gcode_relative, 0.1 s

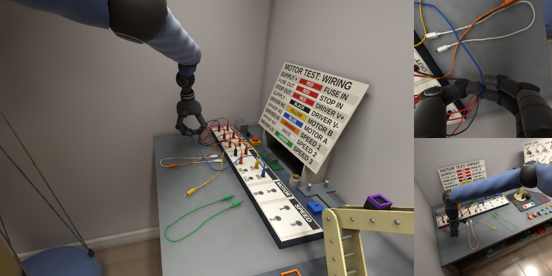R 825 19 80, 9 6 -99, -82 57 -4, 1, tips 0 -14 159, 15 7 161, -15 12 161. Base. Camera 543 -840 538, 34 81 -47, 92 -39 0

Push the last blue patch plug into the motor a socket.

G91 G1 X3.7 Y-10.3 Z5.4 A1.9 B-1.6 C-6.3 S0.0
M100 (thumb) 0.0 1.2 -0.9
M100 (index) 0.0 -1.0 -1.0
M100 (middle) 0.0 -1.1 -0.8
